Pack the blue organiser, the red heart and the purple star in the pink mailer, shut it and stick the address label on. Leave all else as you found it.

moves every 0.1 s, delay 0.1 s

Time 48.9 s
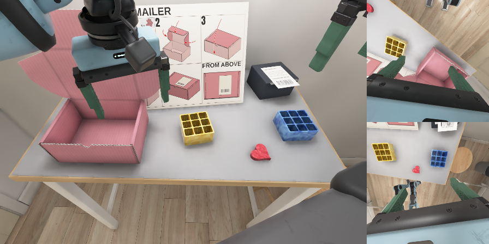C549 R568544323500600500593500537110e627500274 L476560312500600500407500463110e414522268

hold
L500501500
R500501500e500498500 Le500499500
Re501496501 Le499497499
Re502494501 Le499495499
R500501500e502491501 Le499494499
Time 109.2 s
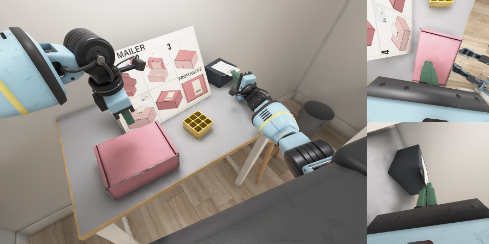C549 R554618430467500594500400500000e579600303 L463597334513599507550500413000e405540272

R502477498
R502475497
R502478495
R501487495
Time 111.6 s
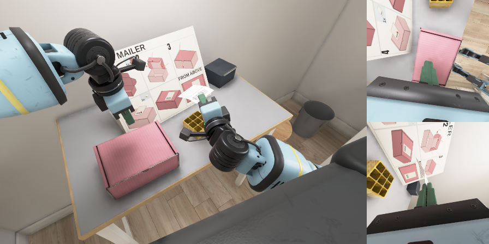C549 R507595352478509597475403503000e593609285 L462597334512599507550500413000e405540272

R460509460503504505500
R460510461503504506500
R460511462503504507500e454519477
R460512462502505508500e454515477
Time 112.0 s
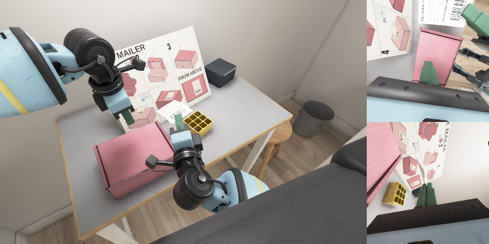C549 R490599335483503599484401500000e572620275 L462597334512599507550500413000e405540272

R461513463501505509500e455511476
R466512467501504508500
R472511473500503506500
R478509480500503505500
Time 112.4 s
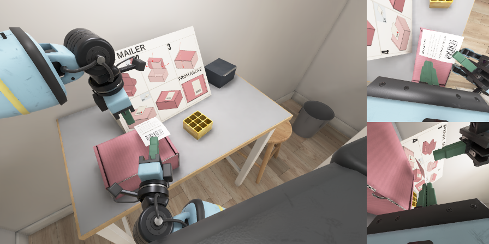C549 R476604322489500599495400499000e558624267 L462597334513599507550500413000e405540272

R484506486500502504500
R492504493
R498502498
hold
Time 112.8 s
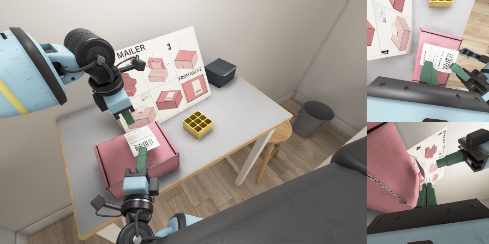C549 R471606316492500600500400500000e550624262 L462597334513599507550500413000e405540272

R500500500
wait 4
R500500499
hold
R500500500
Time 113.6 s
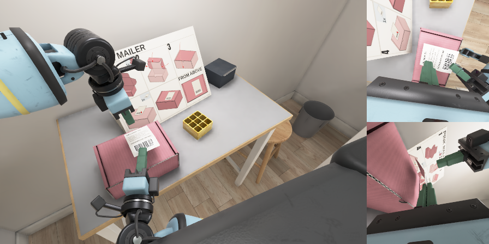C549 R471606316492500600500400500000e550624261 L462597334513599507550500413000e405540272

hold
R499502500 L500504500
R495507499 L500511500
R494510499 L500518500
R497511499 L500524500
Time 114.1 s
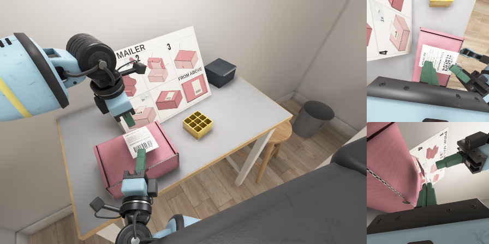C549 R469609316492500600500400500000e549624261 L462601334513599507550500413000e405542272

R500510499498500499500 L500527500
R501509498495500498500 L500527500
R501507498493500497500 L500524500
R501506498492500496500 L500521500
